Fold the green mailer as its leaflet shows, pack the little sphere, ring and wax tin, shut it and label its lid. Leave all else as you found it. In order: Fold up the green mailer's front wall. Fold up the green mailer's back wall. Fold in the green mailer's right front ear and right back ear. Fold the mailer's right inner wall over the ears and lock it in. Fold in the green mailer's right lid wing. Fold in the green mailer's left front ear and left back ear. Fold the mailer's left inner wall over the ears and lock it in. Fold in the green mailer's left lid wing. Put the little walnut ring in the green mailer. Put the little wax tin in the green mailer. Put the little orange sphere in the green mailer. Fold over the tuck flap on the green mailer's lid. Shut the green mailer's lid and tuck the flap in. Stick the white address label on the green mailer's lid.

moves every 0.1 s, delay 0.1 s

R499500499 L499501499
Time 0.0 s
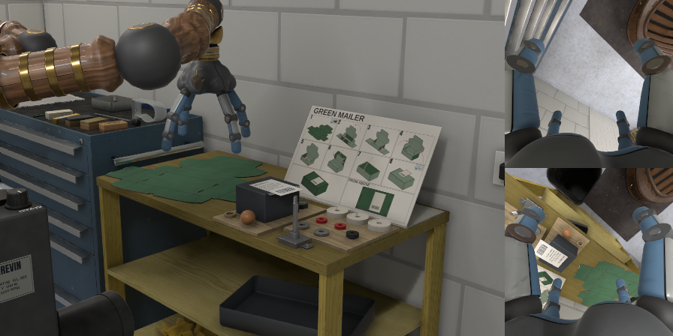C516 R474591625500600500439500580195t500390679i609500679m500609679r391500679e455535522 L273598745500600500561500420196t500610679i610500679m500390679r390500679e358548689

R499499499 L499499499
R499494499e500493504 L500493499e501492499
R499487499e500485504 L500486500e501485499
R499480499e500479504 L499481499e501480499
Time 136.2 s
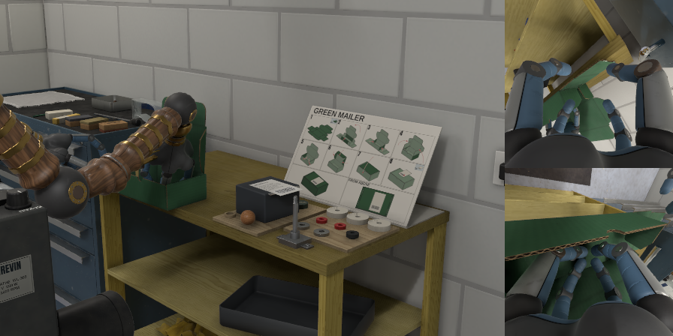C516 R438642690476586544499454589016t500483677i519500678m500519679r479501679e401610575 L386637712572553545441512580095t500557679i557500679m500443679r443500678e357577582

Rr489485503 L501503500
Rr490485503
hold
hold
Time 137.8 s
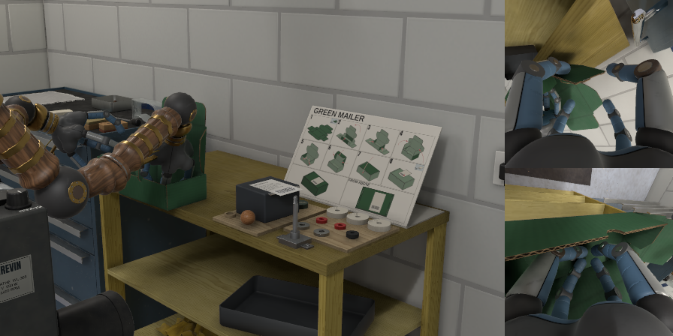C516 R438642690477586544500454589016t500483676i519500678m500519679r479500679e401610575 L398620722580547538448523582095t500557679i560501679m500443679r443500678e348593591

L511484497480499492500i496499499e528475520
L511491498477497493500e529471520
L511496499475495494500i497498500e528469520
L511499498475495495500i497498500e526469520
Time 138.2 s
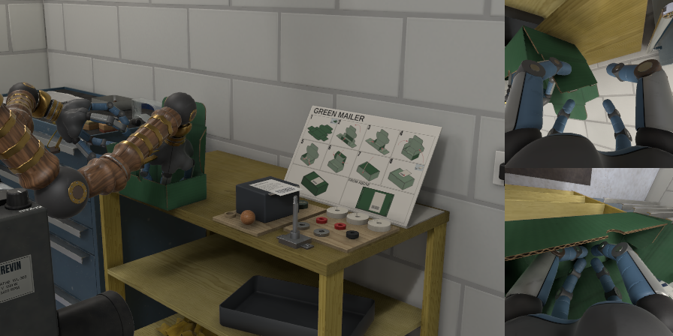C516 R438642690477586544500454589017t500483677i519500678m500519679r479500679e401610575 L404613720584548526449553568095t500557679i557501679m500443679r443500678e359583598

Rt500469511r494486503 L510502498474495496500e524470521
L511505497474495498500e521472522
L512507497477497503500i500498500e517475520
L514507496479499508500e514478519
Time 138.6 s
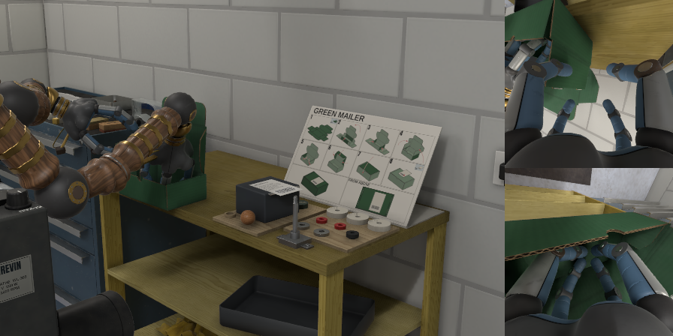C516 R438642690477586545500454589017t500483677i519500678m500519679r479500679e401610575 L408614718585551513448576539095t500557679i555500679m500443679r443500678e369571607

L513507496480500511500i501498500e512481520
L512509496481501513500i502499500e510483522
L510510497480501516500e509484525
R497522498498500502500r495487502 L508510499481500516500i503499501e508484526
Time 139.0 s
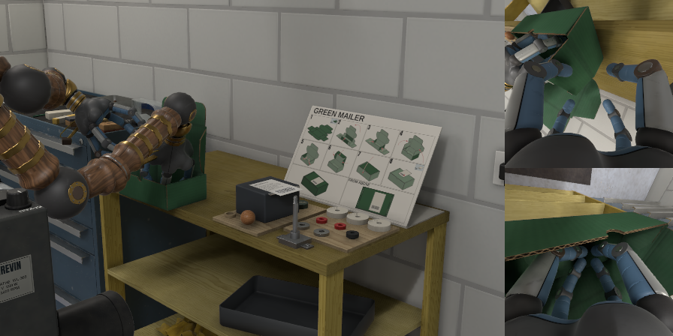C516 R438642690477586545500454589017t500483677i519500678m500519679r479499679e401610575 L413618716575566495435574516095t500557679i554500678m500443679r443500678e374563616

L504507500489500510500i504498501
L501503500497500504500i505499501
Rt500470511 L500502499500500501500
L501502499i506500501
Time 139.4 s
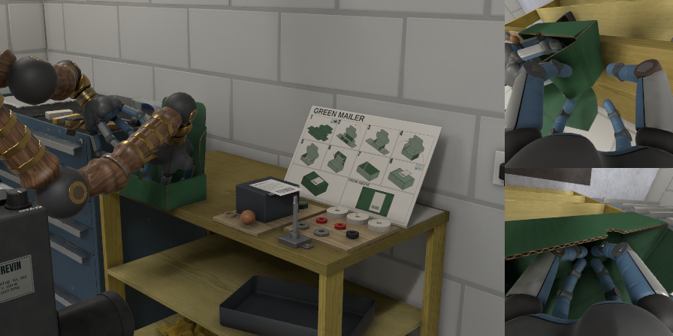C516 R438642690476586544500454589017t500483677i519500678m500519679r479499679e401610575 L414620715565574485426567505095t500557679i555499678m500443679r443500678e376559623

Lt500487500i500501501m500511501r511500501
Rr496487502 Lt500484502m500508502r507500503
Lt500484501m500509501r508500502
Lt500485499m500511500r517500495
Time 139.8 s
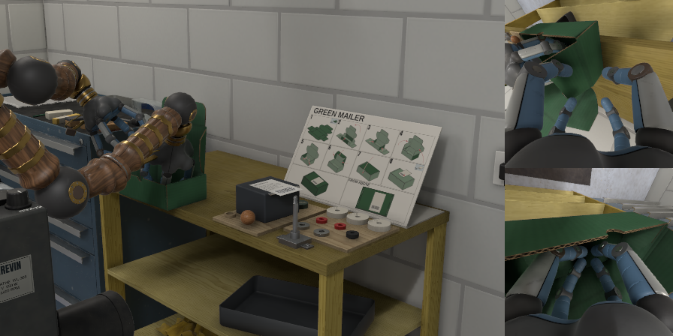C516 R438642690476586544500454589017t500483677i519500678m500519679r479499679e401610575 L414620715565574485426567506076t500545680i553500679m500450680r449500680e376559623

Li490500500m500512499r518500495
Rr495488502 Li492500502m500512499r517500494
Rt500470512r494489503 Lr516500493
Rr494490503 Li498500502r516500492
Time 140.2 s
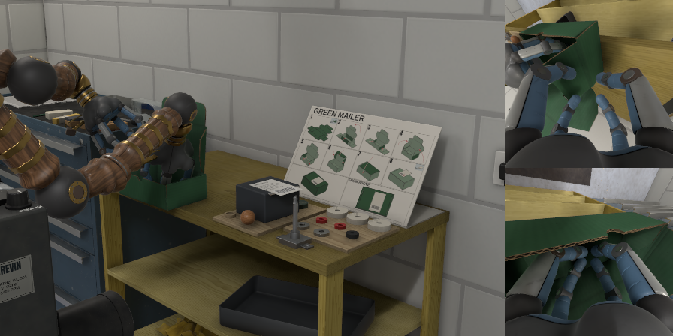C516 R438642690476586544500454589016t500483676i519500678m500519679r481498679e401610575 L414620715565574485426567506051t500533679i545500679m500462679r468500675e376559623

Li498500501r516500491
R497522498r493490503 Li497500501r515500491
Rr493490503 Li496500501r514500490
Rt500469511 Li496500501r514500489
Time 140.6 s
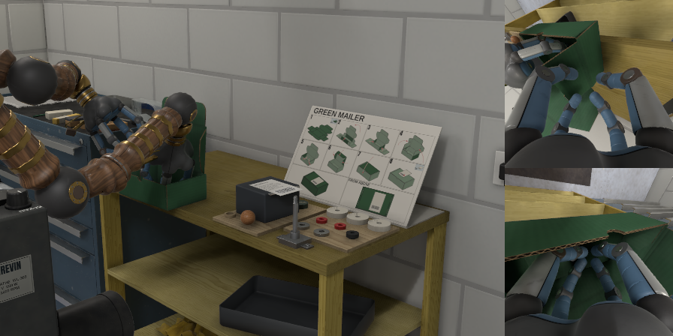C516 R438642690476586544500454589016t500484677i519500678m500519679r481499679e401610575 L414620715566574485426567506048t500532679i542501681m500465679r487500664e376559623

Rr492490503 Li496500501r513500489
Li496500500r512500488
Rr492491503 Li496500501r511500488
Li497500500r511500487
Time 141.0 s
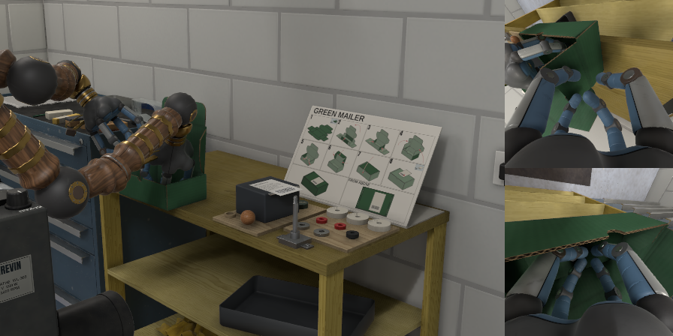C516 R438642690476586544500454589015t500484676i519500678m500519679r481499678e401610575 L414620715566574485426567506048t500532679i536502681m500465679r503500650e376559623

Li496500501r510500487
Rt500468511 Li496500500r509500486
Rr491491503 Li496500500r508500486
Rr491491504 Lr507500486
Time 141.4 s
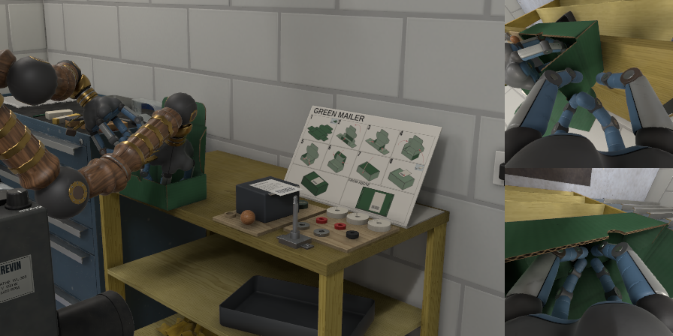C516 R438642690476586544500454589015t500484676i519500678m500519679r481499678e401610575 L414620715566574485426567506048t500532679i531502682m500465679r515500634e376559623

Rt500468512 Lr507500486
Lr506500488
Rt500467512 L500502500499500501500r505500491
Rr490492505 L501506497497500506500r504500493
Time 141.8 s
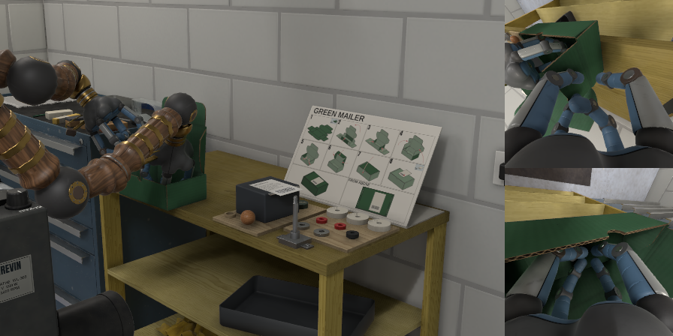C516 R438642690476586544500454589015t500484676i519500678m500519679r481499678e401610575 L414620715565574485426567506048t500532679i529502681m500465679r523500618e376559623

L502509495495499510500
L503509494494499511500
L505509494494499510500
Rt500466512 L507508494495500509500
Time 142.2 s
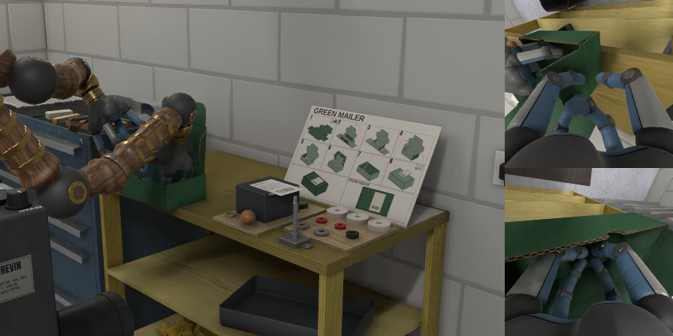C516 R438642690476586544500454589016t500484676i519500678m500519679r481499678e401610575 L415623713555581480417556500048t500532679i526502680m500465679r526500613e376559623

Rr489493505 L507507493496500508500
L507508493498499508500m500500499
L508508493501499508500e501497492
Rr489493506 L507509494502499509500e501497491
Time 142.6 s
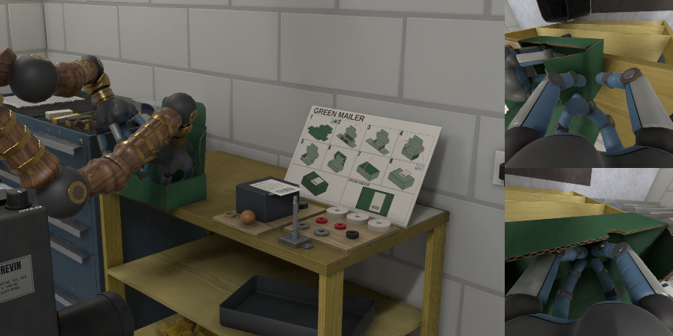C516 R438642690476587544500454589016t500484676i519500678m500519679r481499678e401610575 L417625710545586476411546497047t500532679i523502678m500465679r526500613e376558624

L506510494503499508500m500500501
Rr488493506 L505509496502499505500
Rr488494506 L503507498
Rt500466512
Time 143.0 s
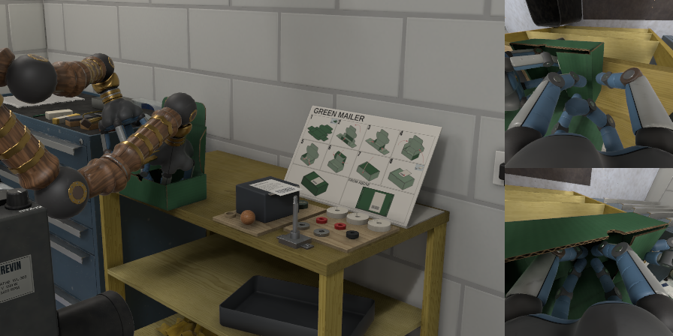C516 R438642690476586544500454589016t500484676i519500678m500519679r481499678e401610575 L418627708537591479407537497048t500532679i522502678m500465679r526500613e376558621

Rr487494506
Rr487494506
Rt500465513
Rr486494506
L500503495502500501500
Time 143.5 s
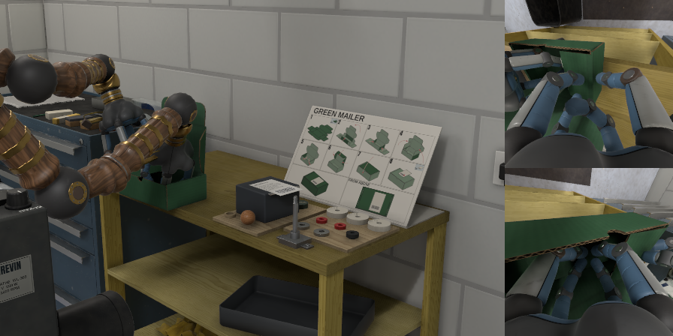C516 R438642690476586544500454589016t500484676i519500678m500519679r482499678e401610575 L419627708537591479407537497047t500532679i526501680m500465679r526500613e376558621

L501502477504499505500
Rr485494506 L502502465506499508500
L504503469507499510500
Rt500465512r485495506 L506507480508499510500t500495498e494503472
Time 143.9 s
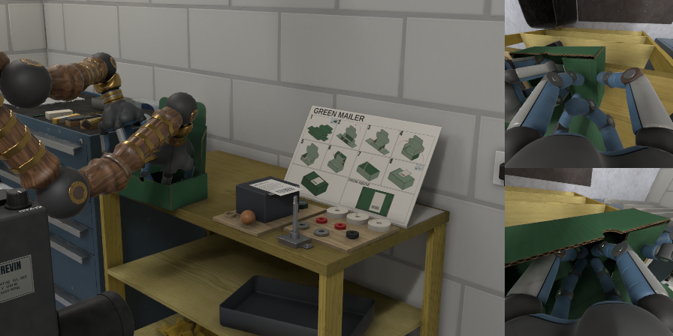C516 R439642689476587544500455589016t500484677i519500678m500519679r481499679e401610575 L418627701531594484405531498050t500534679i527500680m500465679r526500613e375560611

L507513488507499509500t500490497e494505481
Ri502503501r485496506 L507519492506499509500t500486495e494508488
L507522493506498508500t500483494
Ri501500500 L506522495505499505500t500482493
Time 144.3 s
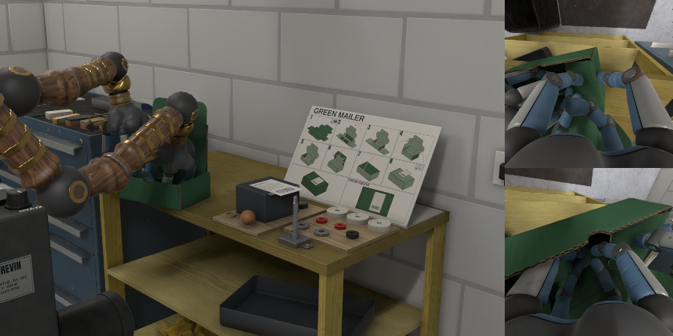C516 R439642689477587544500455589017t500483677i519500678m500519679r480499679e402610575 L419630697516599496401516499048t500533679i527499680m500465679r526500613e372563602

Rr487495505 L505516497503499502500
L503510499
L500506501499500497500
Rt500466511r489495504 L498505503497501496500
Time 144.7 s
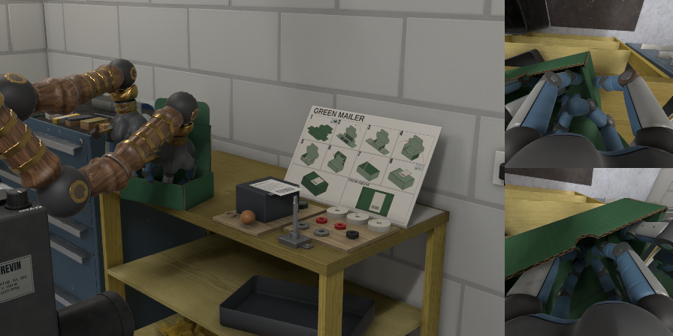C516 R440642690477587544500455589017t500483677i520500678m500519679r479500680e402610575 L419634696510600501400510498038t500523675i530499682m500465679r526500613e370566601

L499504503t500512505
Rt500466511 L500503501499500498500t500523508
Rt500466512 Lt500525509
Rr489494505 L498503501t500511503
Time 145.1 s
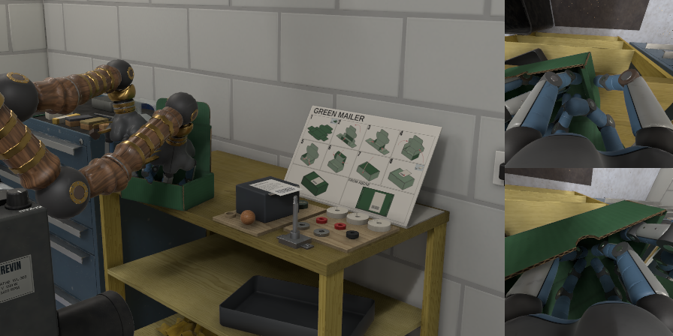C516 R439642690477587544500455589016t500483676i520500678m500519679r479501679e401610575 L420634697513599498401513499047t500531679i530499681m500465679r526500613e371565602

R494522499499499502500 L498503502500499500500t500495498
R495522499500496504500r490494505 L499503504500495500500t500490497
R495522499501492506500 L499503505500492500500t500491497
R495522499502490506500r490494505 L500503506500491500500
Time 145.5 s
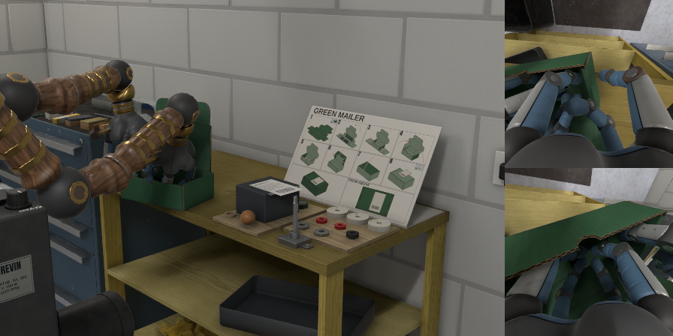C516 R439642690475586544498454589016t500483676i520500678m500519679r479501679e402610575 L419635697514599499401514495053t500537680i530500682m500465679r526500613e371565602

R495522499502490506500r490493505 L500503506500490500500
R495521499502491506500r490493505 L500503506500490500500t500499500
R495521499501492506500 L500503506501492500500
R494521499500495504500 L499502504501496500500
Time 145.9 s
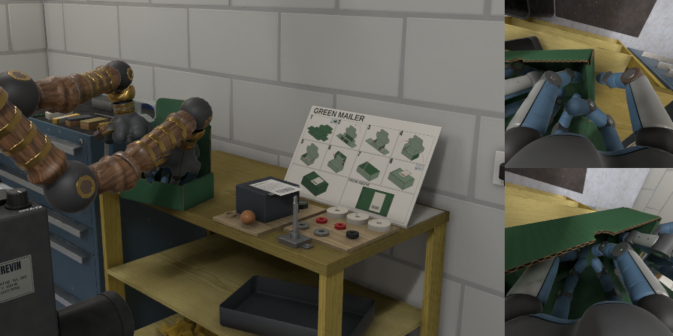C516 R439642689463582544489449585016t500484676i520500678m500519679r480501679e406607576 L419635699514599500403514481048t500533679i532501682m500465679r526500613e371564602

hold
Rr489493505 L499501501500500500500
hold
Lt500490500i507499499m500507501
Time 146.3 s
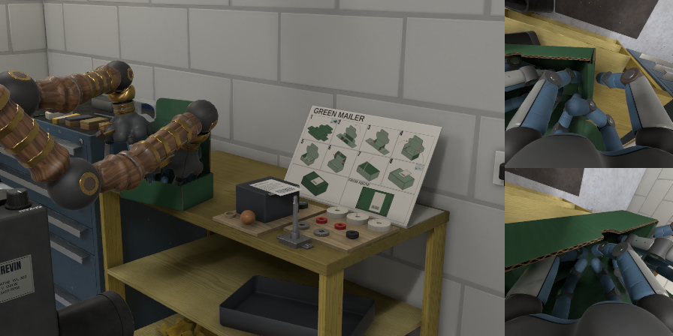C516 R439642689459580544487447584016t500484676i520500678m500519679r481501679e407606577 L419635700514599501404514477048t500532679i532501682m500465679r526500613e371564602

Rt500465512 Li490499497
Rr488492504 Li492500500
Lt500495499i492500501m499507500
Rt500464513r488492505 Lt500493498m499507500
